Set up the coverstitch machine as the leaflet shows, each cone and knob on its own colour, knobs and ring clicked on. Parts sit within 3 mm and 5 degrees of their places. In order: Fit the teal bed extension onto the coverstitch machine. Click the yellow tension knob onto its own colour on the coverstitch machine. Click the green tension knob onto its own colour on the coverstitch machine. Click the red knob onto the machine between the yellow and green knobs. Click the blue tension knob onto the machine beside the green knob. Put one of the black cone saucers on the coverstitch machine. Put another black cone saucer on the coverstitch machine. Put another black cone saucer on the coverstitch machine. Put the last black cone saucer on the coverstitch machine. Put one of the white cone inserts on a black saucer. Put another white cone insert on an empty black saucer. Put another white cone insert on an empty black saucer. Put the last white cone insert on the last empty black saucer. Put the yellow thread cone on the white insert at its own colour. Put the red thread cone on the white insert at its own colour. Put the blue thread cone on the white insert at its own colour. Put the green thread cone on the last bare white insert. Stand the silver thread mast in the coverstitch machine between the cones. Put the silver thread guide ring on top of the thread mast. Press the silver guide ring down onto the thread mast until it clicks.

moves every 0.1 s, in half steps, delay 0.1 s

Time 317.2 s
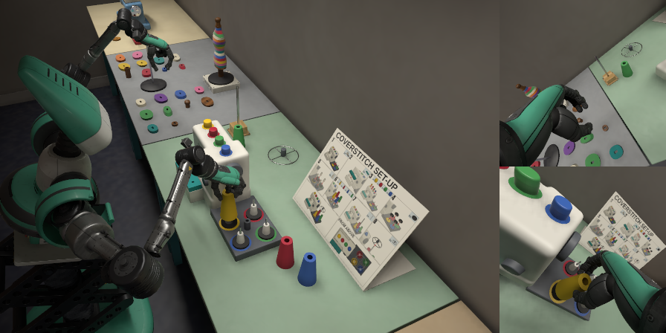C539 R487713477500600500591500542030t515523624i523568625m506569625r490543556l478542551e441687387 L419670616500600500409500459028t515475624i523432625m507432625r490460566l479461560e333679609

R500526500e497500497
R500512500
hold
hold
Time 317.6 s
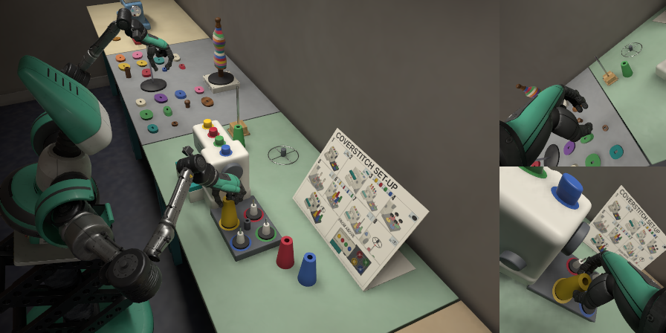C539 R487719478500600500591500542030t515523624i523568625m506569625r490543556l478542551e440687386 L419670616500600500409500459028t515475624i523432625m507432625r490460566l479461560e333679609

hold
hold
R498502499
hold
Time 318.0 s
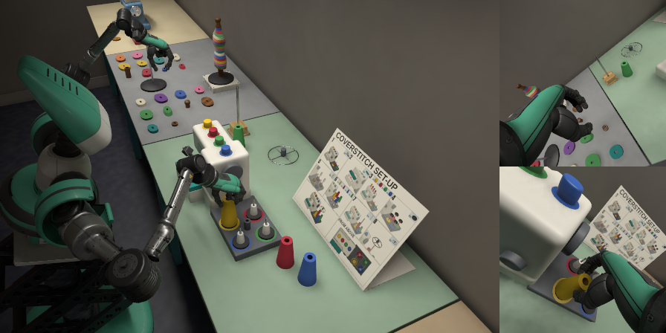C539 R487719478500600500591500542030t515523624i523568625m506569625r490543556l478542551e440687386 L419671616500600500409500459028t515475624i523432625m507432625r490460566l479461560e333679609

hold
Rt501511498i500495499m500494498
Rt500503500i500499500m500499500
Rt500499500i500501500m500501500
Rt500499500i500502500m500501500
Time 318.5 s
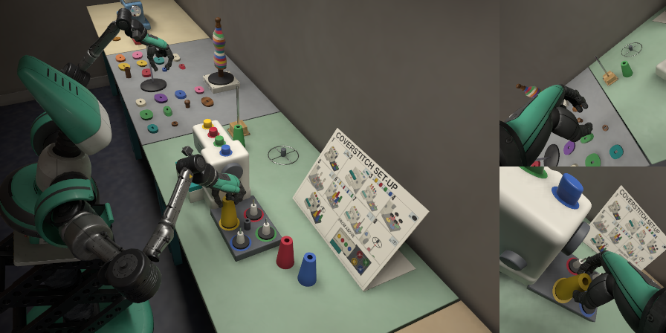C539 R487719478500600500591500542031t515523624i524568626m506570625r490543556l478542551e440688386 L419670616500600500409500459028t515475624i523432625m507432625r490460566l479461560e333679609

Rt500498500i500502500m500502500
Rt500498500i500503500m500502500
Rt500494500i500507500m500507500r500499502l500499501
Rt500493500i500508500m500507500r500497503l501498505
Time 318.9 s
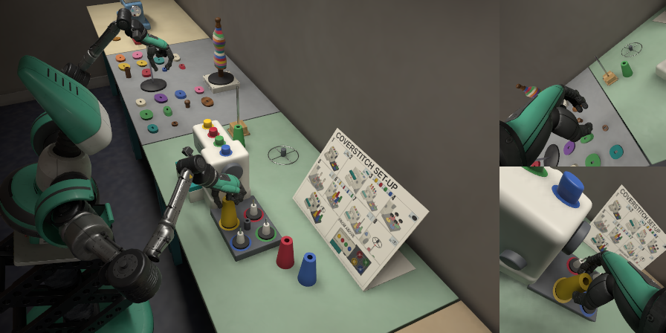C539 R487720478500600500591500542035t515521625i524570626m506572625r490543556l478542551e440688386 L419670616500600500409500459028t515475624i523432625m507432625r490460566l479461560e333679609

Rt500495500r500498506l500499504
Rr500499504l501498504
Rr500500503l500499504
Ri500501500r500500502l501499504
